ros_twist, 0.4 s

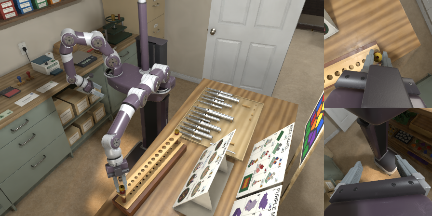R 147 -261 151, -56 48 -68, 65 76 0, 94. L 708 355 179, 30 36 -88, 76 -65 0, 25. Base. Camera 1147 818 1147, -67 -38 -63, -49 87 0

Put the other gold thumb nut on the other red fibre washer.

right_twist: {linear: {x: 0.002, y: 0.000, z: 0.000}, angular: {x: 0.00, y: 0.00, z: 0.00}}
right_gripper: {position: 0.094}
left_twist: {linear: {x: 0.008, y: 0.008, z: -0.002}, angular: {x: 0.00, y: 0.00, z: 0.00}}
left_gripper: {position: 0.014}
cmd_vel: {linear: {x: 0.000, y: 0.000}, angular: {z: 0.000}}
